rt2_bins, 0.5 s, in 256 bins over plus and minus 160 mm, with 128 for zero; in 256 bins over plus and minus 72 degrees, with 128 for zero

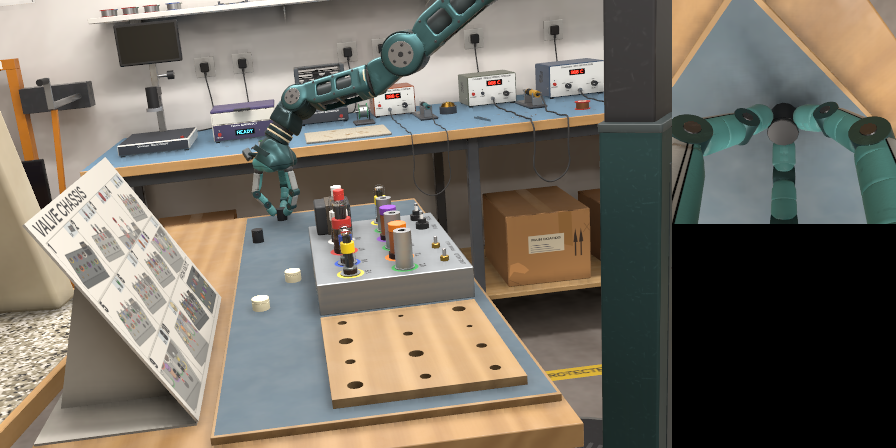R 621 208 37, 0 0 -100, -60 -80 0, 20, tips 0 -19 152, 15 9 153, -16 9 153. Base. Camera -509 1491 452, 59 -77 -26, -81 -58 -10

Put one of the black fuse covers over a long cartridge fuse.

0 129 127 164 128 128 128 251 128 134 125 121 124 124 136 124 124 128 128 128
